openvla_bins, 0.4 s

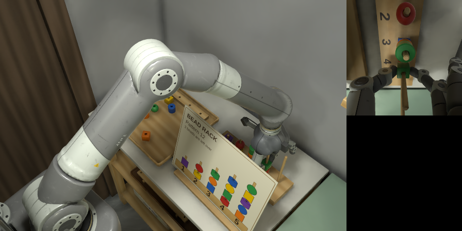R 303 151 1197, 13 65 75, 75 -56 36, 23, tips 0 -26 175, 30 106 172, 0 20 178, -30 95 176. Base. Camera 1116, -5 -64 -77

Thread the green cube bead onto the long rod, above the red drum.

128 128 128 128 128 128 36 128 120 130 128 127 129 128 140 133 128 128 128 128 128 128
